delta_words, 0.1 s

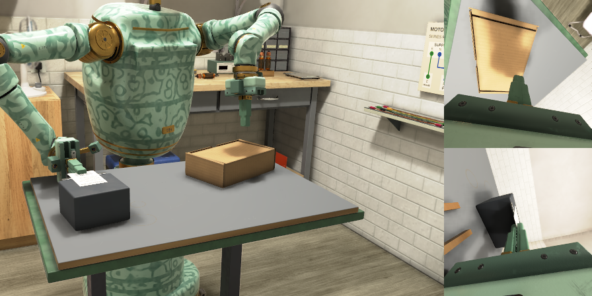R -308 363 1022, 56 -2 -83, -1 -100 2, 0. L 76 287 1281, 5 97 -24, 72 -20 -67, 0. Base. Camera 453, 1 27 96, 100 -4 0

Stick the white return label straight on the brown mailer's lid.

R up 21 away 4 tipaway 1 close 1 L right 0 open 1 B500500500
